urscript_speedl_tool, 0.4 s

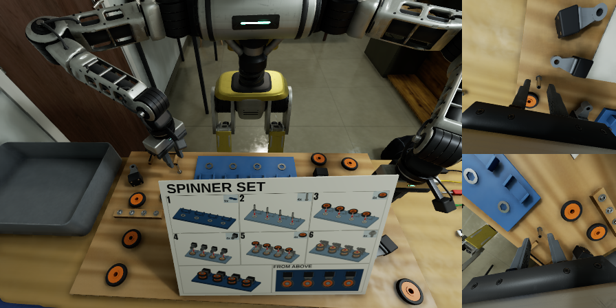R -196 510 391, 0 100 -1, -54 0 -84, 34. L 384 532 259, 0 100 0, -100 0 6, 34. Base. Camera 593, -3 78 62, 100 4 0

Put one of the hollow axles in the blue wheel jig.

speedl(in_tool([0.000, 0.000, 0.000, 0.00, 0.00, 0.00]), a=5) # right
rq_move(176) # right
speedl(in_tool([0.001, 0.000, 0.049, 0.00, 0.00, 0.00]), a=5) # left
rq_move(176) # left
set_base([0.000, 0.000, 0.000])
